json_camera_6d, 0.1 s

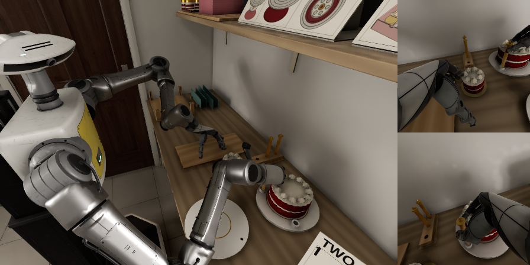R 275 151 761, 17 18 97, 98 10 -19, 19, tips 14 26 134, 16 74 135, 7 48 72, -11 44 65. L 64 88 889, 22 95 23, -85 30 -43, 104, tips 9 10 133, 24 -113 135, 7 -113 136, -11 -113 131. Base. Camera 709, -2 -82 -58
{"right": {"position": [0.275, 0.151, 0.761], "rotation": [0.135, -0.978, 0.157, 0.976, 0.105, -0.189], "gripper": 0.019, "thumb": [0.014, 0.026, 0.134], "index": [0.016, 0.074, 0.135], "middle": [0.007, 0.048, 0.072], "ring": [-0.011, 0.044, 0.065]}, "left": {"position": [0.064, 0.088, 0.889], "rotation": [0.477, 0.100, -0.873, -0.851, 0.300, -0.430], "gripper": 0.104, "thumb": [0.009, 0.010, 0.133], "index": [0.024, -0.113, 0.135], "middle": [0.007, -0.113, 0.136], "ring": [-0.011, -0.113, 0.131]}, "base": [0.000, 0.000, 0.000]}

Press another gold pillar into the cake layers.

{"right": {"position": [0.274, 0.149, 0.752], "rotation": [0.136, -0.978, 0.158, 0.976, 0.106, -0.188], "gripper": 0.029, "thumb": [0.014, 0.020, 0.134], "index": [0.016, 0.082, 0.135], "middle": [0.007, 0.047, 0.079], "ring": [-0.011, 0.043, 0.070]}, "left": {"position": [0.064, 0.088, 0.888], "rotation": [0.477, 0.100, -0.873, -0.851, 0.301, -0.430], "gripper": 0.104, "thumb": [0.008, 0.010, 0.133], "index": [0.025, -0.114, 0.134], "middle": [0.006, -0.113, 0.136], "ring": [-0.011, -0.113, 0.131]}, "base": [0.000, 0.000, 0.000]}
